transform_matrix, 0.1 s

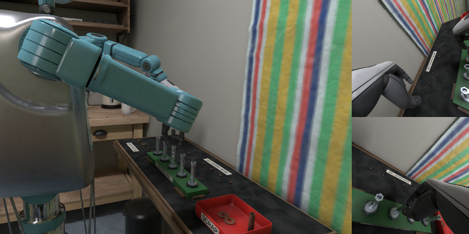R 432 9 119, 0 0 -100, 93 -38 0, 5, tips 15 33 124, 16 61 125, 7 45 63. L 523 219 204, 0 0 -100, -86 51 0, 25, tips 15 -19 124, 15 -74 126, 6 -44 74. Base. Camera 37 -815 422, 43 88 -21, 90 -43 4
right matrix: 0.376 0.926 0.003 0.432 0.926 -0.376 0.003 0.009 0.004 0.002 -1.000 0.119; gripper: 0.005; thumb: 0.015 0.033 0.124; index: 0.016 0.061 0.125; middle: 0.007 0.045 0.063
left matrix: -0.508 -0.861 -0.002 0.523 -0.861 0.508 0.001 0.219 0.000 0.002 -1.000 0.204; gripper: 0.025; thumb: 0.015 -0.019 0.124; index: 0.015 -0.074 0.126; middle: 0.006 -0.044 0.074
base: 0.000 0.000 0.000

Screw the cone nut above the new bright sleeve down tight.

right matrix: 0.158 0.987 0.004 0.433 0.987 -0.158 -0.005 0.009 -0.004 0.004 -1.000 0.119; gripper: 0.007; thumb: 0.015 0.031 0.124; index: 0.016 0.063 0.125
left gripper: 0.024
